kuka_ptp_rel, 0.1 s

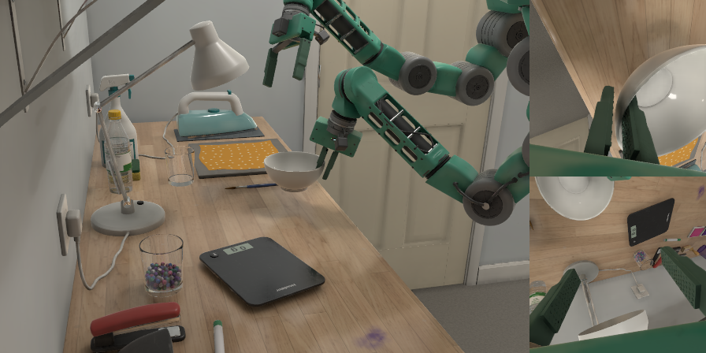R joints -25 36 52 45 151 145 116, 526 127 1231, 7 52 -85, -74 60 31, 104. L joints -18 -16 39 104 119 143 47, 431 118 988, 30 -1 -95, 95 -4 30, 12. Torso joints 406. Base. Camera 264 1435 1494, 21 -91 -36, -97 -23 1

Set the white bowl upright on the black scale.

R: PTP_REL {A1 -0.04, A2 0.04, A3 -0.06, A4 0.02, A5 0.07, A6 -0.08, A7 0.10}
L: PTP_REL {A1 2.56, A2 -1.31, A3 0.95, A4 0.85, A5 -0.08, A6 0.73, A7 -2.44}
L: GRIP(0.3)
